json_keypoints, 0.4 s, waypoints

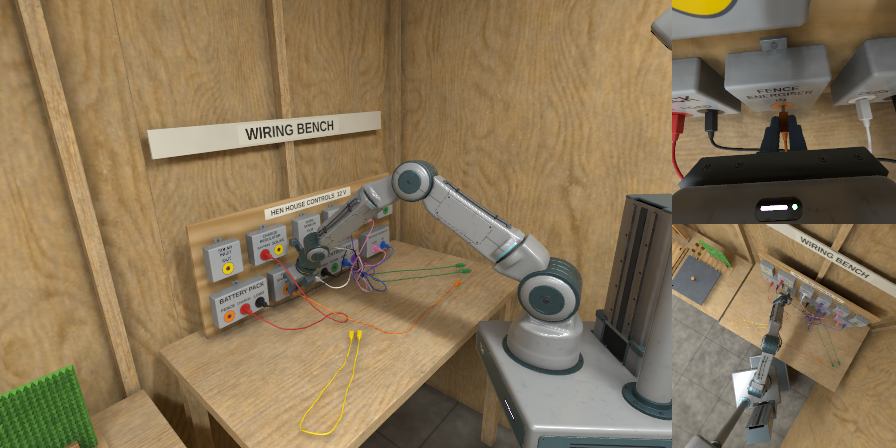R 707 -324 79, 45 -37 -81, -64 -77 0, 12. Base. Camera 445 765 658, 9 -95 -31, -100 -8 -5
{"arm": {"points": [652.9, -279.7, 176.7, 717.0, -312.1, 79.3, 696.6, -336.5, 79.2]}, "base": [0.0, 0.0, 0.000]}

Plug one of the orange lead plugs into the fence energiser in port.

{"arm": {"points": [661.3, -286.8, 176.6, 721.7, -323.8, 79.2, 708.8, -339.2, 79.1]}}
